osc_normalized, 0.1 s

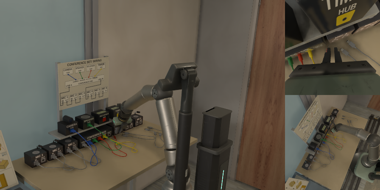R 601 -160 44, 48 -15 -87, -30 -96 0, 11. Base. Camera -650 1101 806, 62 -73 -28, -76 -65 4

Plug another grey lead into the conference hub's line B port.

[0.014, 0.045, -0.014, 0.002, 0.000, -0.095, 0.79, 0.000, 0.000, 0.000]
